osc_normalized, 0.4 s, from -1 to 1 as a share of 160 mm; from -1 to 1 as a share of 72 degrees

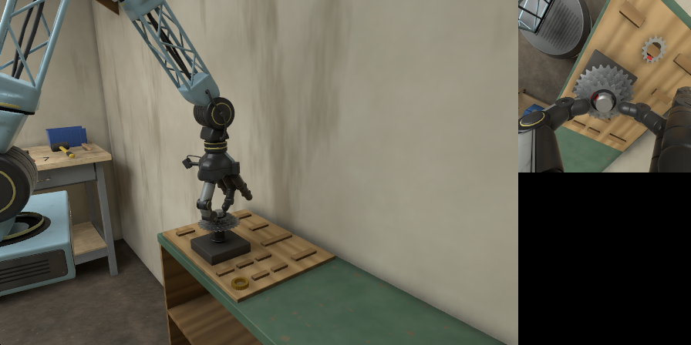R 536 29 125, 1 1 -100, 79 61 1, 43, tips 0 -35 158, 30 121 160, 0 31 160, -30 123 159. Camera 205 -837 505, 45 85 -28, 88 -47 -2

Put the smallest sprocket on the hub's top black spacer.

[0.094, 0.412, 0.145, -0.027, 0.071, 0.377, 0.32, 0.000, -0.025, 0.018, 0.000, 0.000, 0.000, 0.000, 0.035, 0.024, 0.000, 0.006, -0.007]
